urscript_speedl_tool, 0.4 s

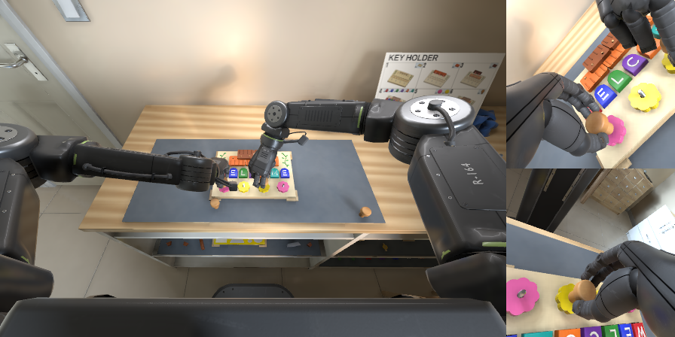R 35 500 318, 0 100 0, -51 0 -86, 25, tips 13 21 105, 20 58 106, 5 58 106, -8 34 55, -18 32 50. L -94 500 317, -1 100 0, -16 0 -99, 26, tips 13 -20 104, 20 -59 105, 6 -59 105, -9 -34 55, -18 -33 50. Base. Head 0 54. Camera 571, 0 81 59, 100 0 0

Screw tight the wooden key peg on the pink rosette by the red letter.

speedl(in_tool([0.002, 0.002, 0.002, 0.01, 0.00, 1.29]), a=5) # right
rq_move(234) # right
set_thumb([0.004, 0.018, -0.006]) # right
set_index([-0.001, -0.008, -0.003]) # right
set_middle([0.000, -0.007, -0.003]) # right
set_ring([0.000, 0.000, 0.000]) # right
set_little([0.001, 0.001, -0.003]) # right
speedl(in_tool([0.000, 0.003, 0.003, -0.02, 0.00, 1.29]), a=5) # left
rq_move(229) # left
set_thumb([0.000, -0.008, -0.002]) # left
set_index([0.000, 0.005, 0.000]) # left
set_middle([0.000, 0.005, 0.000]) # left
set_ring([0.000, 0.000, 0.000]) # left
set_little([0.000, 0.000, 0.000]) # left
set_base([0.000, 0.000, 0.000])
set_head([0.00, 0.00])
